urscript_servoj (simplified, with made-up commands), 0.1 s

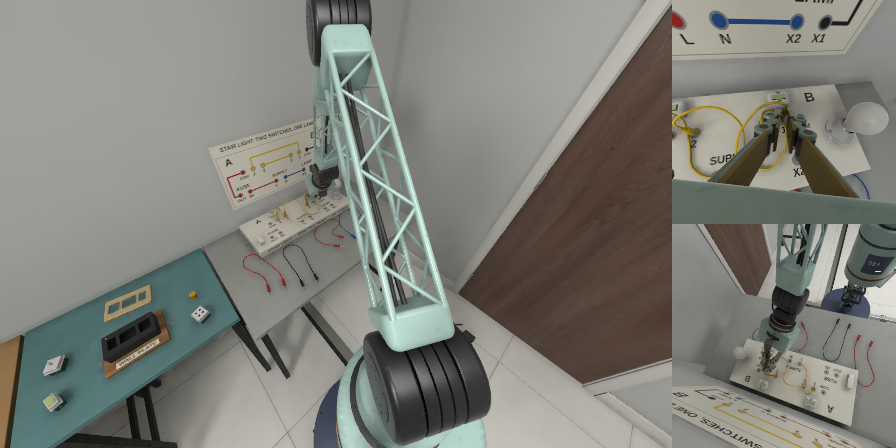R joints 27 51 111 -14 -21 4, 871 -394 902, 59 -20 -78, -29 -96 3, 11. Torso joints 197. Base. Camera 43 157 1631, 55 -47 -69, -65 -76 0
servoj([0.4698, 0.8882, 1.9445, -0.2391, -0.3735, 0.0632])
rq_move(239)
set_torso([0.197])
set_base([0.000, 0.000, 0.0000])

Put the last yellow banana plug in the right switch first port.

servoj([0.4665, 0.8935, 1.9422, -0.2160, -0.3723, 0.0389])
rq_move(255)
set_base([0.000, 0.000, -0.0001])
